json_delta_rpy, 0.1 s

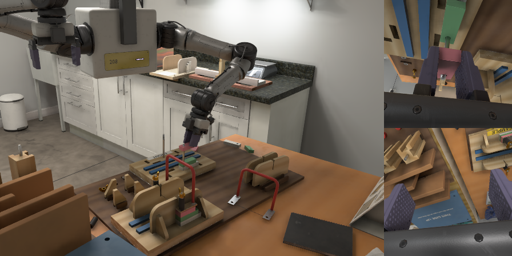R 465 -398 519, 0 0 -100, 0 100 0, 94. L 431 90 153, -1 -31 -95, 100 8 -4, 24. Base. Camera 1436 -668 698, -74 56 -36, 60 80 3

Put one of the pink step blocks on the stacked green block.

{"left": {"position": {"x": 0.0, "y": 0.1, "z": -0.8}, "grip": 0.00}}
